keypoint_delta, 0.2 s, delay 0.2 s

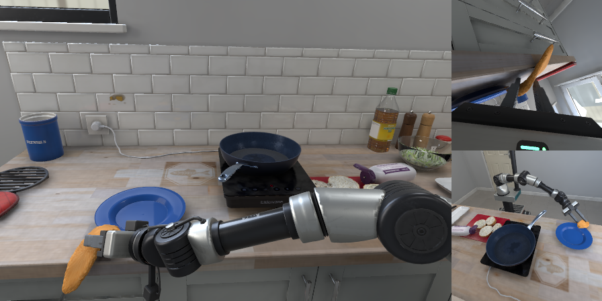R -279 455 529, -77 39 51, -64 -50 -59, 35. Camera 487, 1 39 92, 100 -2 0

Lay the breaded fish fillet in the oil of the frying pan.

R500502499497493500503505499
